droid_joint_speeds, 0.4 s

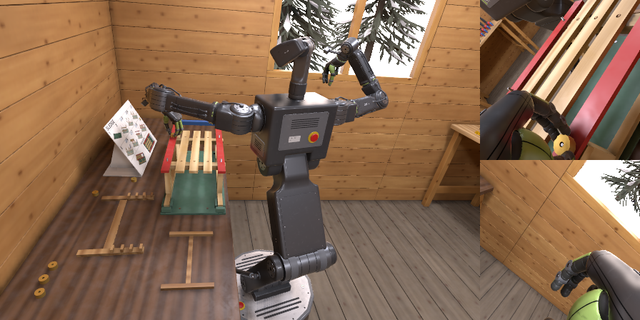R joints 84 77 -28 114 84 -115 38, 360 -402 479, 0 0 -100, 98 -18 0, 34, tips 15 22 125, 24 71 126, 6 72 126, -10 40 66, -22 39 60. L joints 101 57 -113 63 131 -102 -128, 441 408 218, 2 -1 -100, 66 75 0, 18, tips 15 -31 124, 24 -62 125, 6 -65 125, -10 -43 55, -22 -42 51. Torso joints 457. Base. Camera -916 617 831, 80 -35 -48, -36 -93 7

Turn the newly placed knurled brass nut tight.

[-0.02, 0.02, 0.00, 0.02, 0.01, 0.02, 0.01, 0.64, 0.000, 0.000, 0.000, 0.000, 0.000, 0.000, 0.000, 0.000, 0.000, 0.000, 0.000, 0.000, 0.000, 0.000, 0.000, 0.02, -0.27, -0.07, 0.07, -0.53, -0.36, -1.17, 0.76, 0.004, 0.034, 0.008, 0.003, -0.021, 0.004, 0.000, -0.028, 0.007, 0.000, 0.000, 0.000, 0.000, 0.000, 0.000, 0.004, 0.000, 0.000, 0.000]
